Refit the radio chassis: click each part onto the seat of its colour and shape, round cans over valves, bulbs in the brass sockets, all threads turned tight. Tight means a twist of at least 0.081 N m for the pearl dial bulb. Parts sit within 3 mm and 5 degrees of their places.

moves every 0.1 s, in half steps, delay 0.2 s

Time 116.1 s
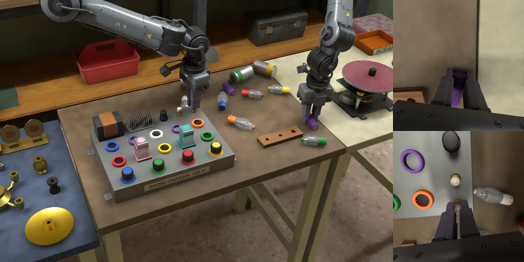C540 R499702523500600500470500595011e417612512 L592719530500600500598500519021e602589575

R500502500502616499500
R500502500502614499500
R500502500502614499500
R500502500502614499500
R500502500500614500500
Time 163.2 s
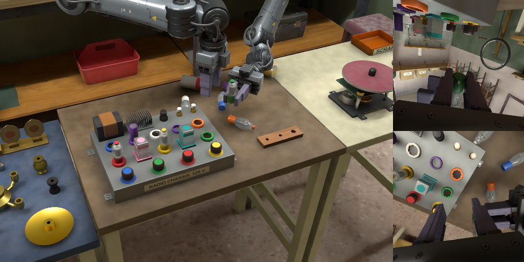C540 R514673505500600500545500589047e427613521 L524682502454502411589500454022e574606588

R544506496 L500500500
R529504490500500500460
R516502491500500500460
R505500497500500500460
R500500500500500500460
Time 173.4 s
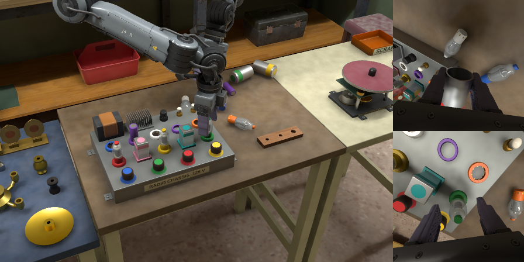C540 R510695492501600500535500594063e426613510 L508694542475584452584544533043e581594610

R501434502 L532478435447534489500e529500470
R500430500 L531478434446532487500e522504466
R500428500 L531478434443528485500e510510469
R500428504 L528478437443524485500
R498432517501502502500 L527478438443520485500
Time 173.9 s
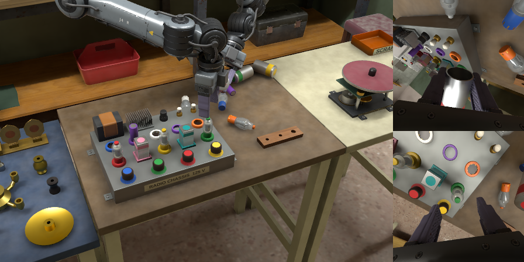C540 R510678492501600500535500594063e427613522 L517688524462556426591537481043e588594601

R502440531501506502500 L527478438442514483500
R505468548498510501500 L523482443444510486500
R510496561498512501500 L516484452451506491500
R519518556500512500500 L509486463462502501500
R529534546502510499500 L504490475473500509500
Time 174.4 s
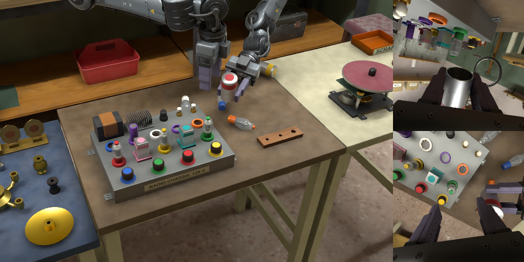C540 R510664501500600500540500592063e427613529 L524682507455517413589504455043e581602592

R537536525 L499494487486500508500
R545530502500502500500
R546522487500502500500
R538516482
R530512485
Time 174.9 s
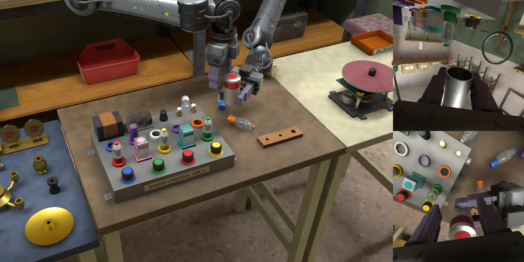C540 R520671508500600500546500589063e434614521 L525680503454500411589500454043e574606590

R524508489500500500460
R512504493500500500460
R503500498501500497460
L500500500
R499500498500500500460
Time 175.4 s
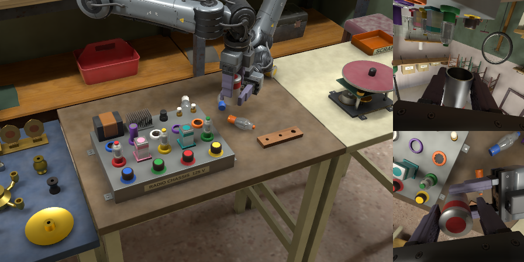C540 R526674505500600500546500589062e439613518 L525680503454500411589500454043e574606590

R501498502500500500460
R501500502500500500490
R499500503500500500490
R501500502500500500490
hold
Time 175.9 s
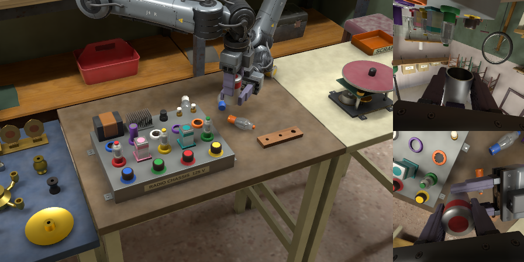C540 R526674505500600500546500589044e439613518 L525680503454500411589500454043e574606590

hold
hold
hold
L499500498500500500515
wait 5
R490500490 L506500510502500499503
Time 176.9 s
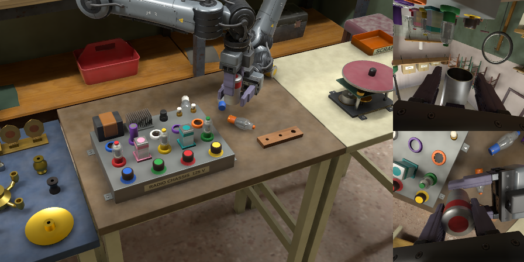C540 R526674505500600500546500589044e439613518 L525680503454500411589500454058e574606590

R473500474500498500500 L515500530503500498500
R452500461 L520504546510500494500
R426502455501496502500 L519510553523500487500
R406502450500494500500 L519516565532500479500
R398502448 L522522582537502472500
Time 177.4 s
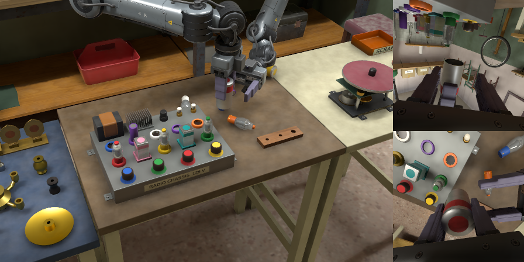C540 R516674497500600501544499590044e431614521 L529681511454511412589500454061e581600595

R396502447498496501500 L520526595541504467500e568440525
R396504447499496503500 L522524598540506465500
R395504445501496502500 L524524597540506465500
R394504448500496500500 L522526603541508467500
R394504448498496501500 L521526604539510468500
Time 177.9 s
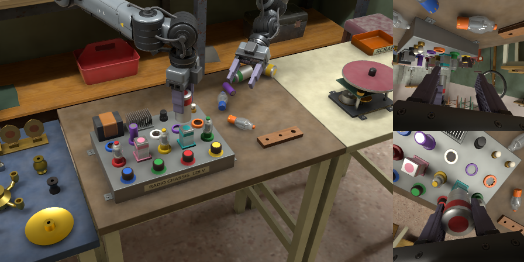C540 R487675482500600501540499592044e417611534 L535688537462556426586491449061e598584603

R396504447498496501500 L522526603539510468500
R399506450500496500500e523498524 L522526603542510469500
R407508455500496500500e528502509 L523526604542512469500
R424510461499496503500 L521526601541512472500
R447516475499496503500 L520526599542514473500
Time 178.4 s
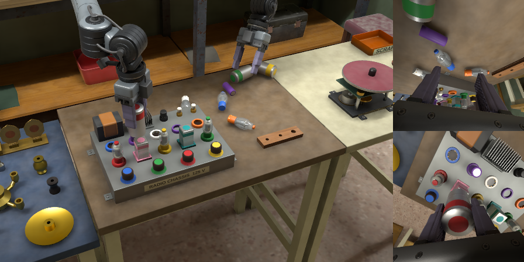C540 R458676469501600500536499593044e420609542 L541695566478588458576488436061e603576608

R472532484 L520526590541514474500
R491554492 L516524576537512476500
R497564499 L511522558531512482500
R498560501 L510522541521510488500
R501546502 L509516523512506493500
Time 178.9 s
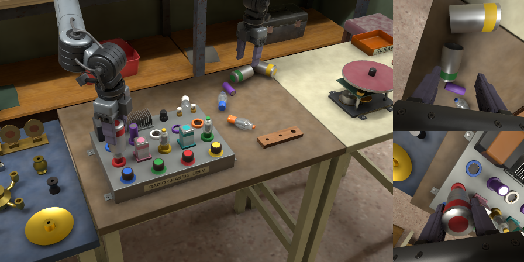C540 R450688465499600500534500594044e407609534 L546702590497600494565498424061e602577608

R501528502 L503508510
R500516500 L500502500502502499500
R500512500
R500514500
R502518499
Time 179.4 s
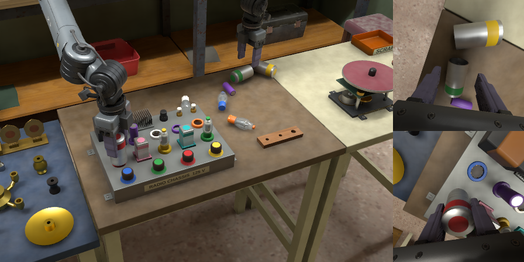C540 R450696465500600500535500594044e402608529 L547704593500600500563500422061e601579608

R503516501
R501512502
hold
hold
hold
